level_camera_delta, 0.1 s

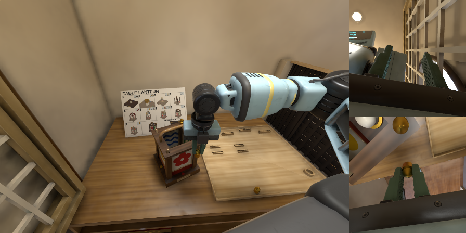R 85 373 321, 1 100 0, 100 -1 1, 17. L -283 405 -73, -19 -88 44, -96 7 -26, 52. Base. Camera 1455, 0 57 82, 100 0 0

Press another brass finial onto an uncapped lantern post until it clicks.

R459473508500502500484 L500500500
